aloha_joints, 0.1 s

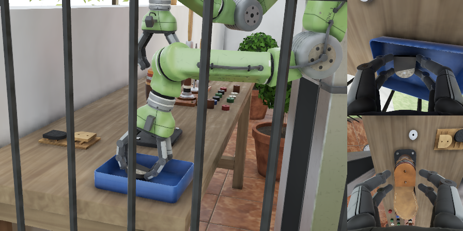R joints -28 -42 79 80 107 163 153, 350 -56 1014, 0 0 -100, 95 -32 0, 60, tips 18 -38 147, 18 38 147, -18 38 147, -18 -38 147. L joints 1 -37 37 91 154 90 133, 393 205 819, 28 0 -96, -91 33 -26, 46, tips 19 30 147, 18 -32 147, -18 -31 147, -18 29 147. Torso joints 807. Base. Camera 375 1065 1195, -6 -96 -28, -100 5 4
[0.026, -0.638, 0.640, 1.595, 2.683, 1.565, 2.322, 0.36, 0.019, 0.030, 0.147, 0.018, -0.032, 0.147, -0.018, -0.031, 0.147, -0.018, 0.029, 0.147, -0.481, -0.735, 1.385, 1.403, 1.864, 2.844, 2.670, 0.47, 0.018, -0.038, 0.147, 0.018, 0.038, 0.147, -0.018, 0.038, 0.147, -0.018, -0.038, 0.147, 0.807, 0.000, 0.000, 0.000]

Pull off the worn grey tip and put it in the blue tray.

[0.027, -0.660, 0.671, 1.627, 2.662, 1.619, 2.300, 0.38, 0.019, 0.031, 0.147, 0.018, -0.033, 0.147, -0.018, -0.031, 0.147, -0.018, 0.031, 0.147, -0.481, -0.695, 1.290, 1.451, 1.892, 2.815, 2.698, 0.40, 0.018, -0.033, 0.147, 0.018, 0.033, 0.147, -0.018, 0.033, 0.147, -0.018, -0.033, 0.147, 0.807, 0.000, 0.000, 0.000]
